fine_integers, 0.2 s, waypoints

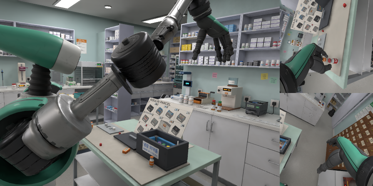R 568 -135 556, 0 0 -100, 100 0 0, 96, tips 15 -12 123, 21 106 124, 4 106 125, -13 107 122, -28 104 102. L 223 756 76, 20 28 -94, -86 50 -4, 15, tips 15 -25 125, 16 -68 126, 6 -43 74, -9 -40 66, -21 -39 60. Base. Camera 96 -665 523, 38 91 -15, 93 -38 4
56800,-13504,55615,-22170,-22209,47,9600,1495,-1203,12307,2112,10563,12425,395,10632,12533,-1254,10667,12163,-2815,10435,10223,22264,75604,7583,-14132,24343,1976,1545,1499,-2528,12453,1558,-6808,12556,649,-4337,7427,-947,-3998,6595,-2138,-3943,5952,0,0,0

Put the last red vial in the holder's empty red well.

56828,-13508,55605,-22166,-22206,51,9600,1492,-1200,12307,2112,10562,12425,393,10631,12533,-1256,10666,12164,-2816,10434,10224,22244,75593,6395,-14128,24326,1981,1582,1514,-2542,12451,1549,-6838,12556,646,-4338,7397,-947,-3998,6605,-2125,-3952,5951,2,9,-2
